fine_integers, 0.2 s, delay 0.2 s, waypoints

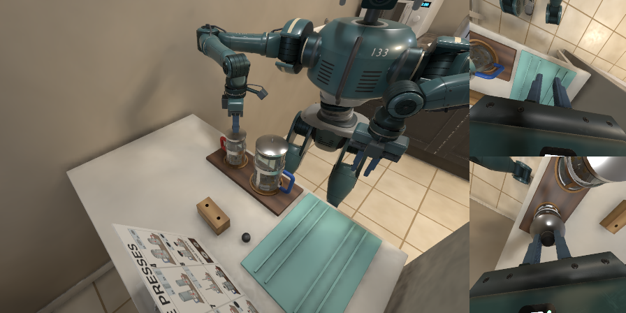R 357 -264 987, 0 0 -100, 85 53 0, 26. L 348 141 1000, -1 0 -100, 4 100 0, 22. Base. Camera 873 79 1424, -60 -41 -68, -56 83 0
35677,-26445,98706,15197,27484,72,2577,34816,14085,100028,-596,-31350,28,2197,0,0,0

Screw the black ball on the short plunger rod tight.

35666,-26425,98512,26430,17003,17,1777,34882,14167,100002,-596,-31347,25,2197,-7,69,-1
